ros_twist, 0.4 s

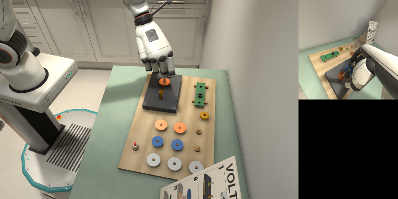R 662 135 113, 15 8 -99, 60 -80 2, 16, tips 24 40 154, 24 91 157, 9 63 92, -14 60 82, -30 58 75. Camera 829 -446 670, -25 59 -77, 94 33 -5

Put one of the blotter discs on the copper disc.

twist: {linear: {x: -0.012, y: 0.013, z: -0.001}, angular: {x: 0.00, y: 0.00, z: 0.00}}
gripper: {position: 0.001}
thumb: {thumb_x: 0.001, thumb_y: -0.003, thumb_z: 0.002}
index: {index_x: 0.000, index_y: 0.000, index_z: 0.000}
middle: {middle_x: 0.000, middle_y: 0.000, middle_z: 0.000}
ring: {ring_x: 0.000, ring_y: 0.000, ring_z: 0.000}
little: {little_x: 0.000, little_y: 0.000, little_z: 0.000}
